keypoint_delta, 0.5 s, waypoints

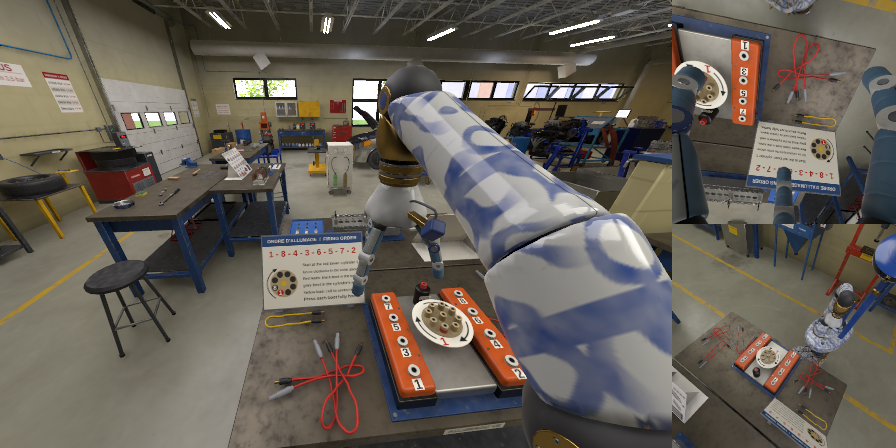R 91 242 319, 0 100 0, -97 0 25, 142, tips 0 -82 147, 71 41 147, -71 41 147. Base. Camera 752, 0 46 89, 100 0 0

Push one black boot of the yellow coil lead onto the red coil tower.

R500500501 B497584501
